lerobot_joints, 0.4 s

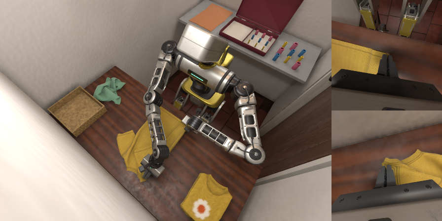R joints 68 -15 -68 41 28 -75 56, 613 73 854, 51 -8 -86, -3 -100 7, 3. L joints 72 44 -93 132 -92 74 -95, 229 78 855, -30 -24 -92, -3 97 -24, 3. Torso joints 388. Base. Camera 695 233 1811, -41 -30 -86, -63 78 3
{"right_j1.pos": 67.9, "right_j2.pos": -15.0, "right_j3.pos": -68.4, "right_j4.pos": 41.0, "right_j5.pos": 28.1, "right_j6.pos": -75.5, "right_j7.pos": 55.6, "right_grip.pos": 3, "left_j1.pos": 72.0, "left_j2.pos": 43.8, "left_j3.pos": -93.3, "left_j4.pos": 131.7, "left_j5.pos": -91.5, "left_j6.pos": 73.9, "left_j7.pos": -94.7, "left_grip.pos": 3, "t1.pos": 387.6, "forward.pos": 0.0, "left.pos": 0.0, "turn_left.pos": 0.0}

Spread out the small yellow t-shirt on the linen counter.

{"right_j1.pos": 68.1, "right_j2.pos": -19.4, "right_j3.pos": -68.6, "right_j4.pos": 33.1, "right_j5.pos": 27.5, "right_j6.pos": -71.4, "right_j7.pos": 55.0, "right_grip.pos": 1, "left_j1.pos": 70.4, "left_j2.pos": 46.6, "left_j3.pos": -94.4, "left_j4.pos": 131.5, "left_j5.pos": -93.1, "left_j6.pos": 73.0, "left_j7.pos": -97.8, "left_grip.pos": 0, "t1.pos": 387.6, "forward.pos": 0.1, "left.pos": -0.1, "turn_left.pos": 0.0}
